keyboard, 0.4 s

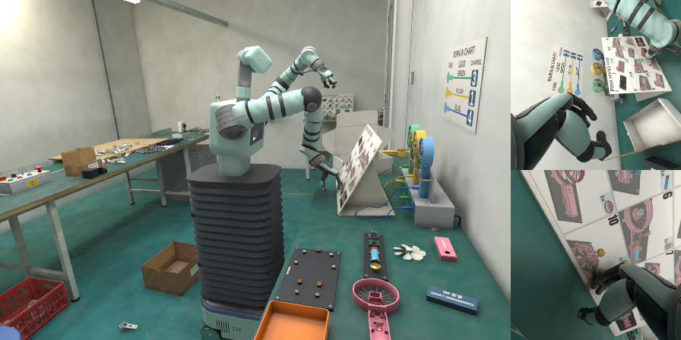R 288 456 1252, -14 90 -40, 95 0 -32, 35, tips 13 15 104, 18 63 105, 3 63 105. L 373 51 1592, 38 90 19, -44 0 90, 13, tips 14 -22 90, 14 -57 92, 6 -37 62. Base. Camera 485, -2 27 96, 100 7 0

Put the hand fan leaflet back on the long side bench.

R> a6 r9 w1 z2 middle 1 0 1
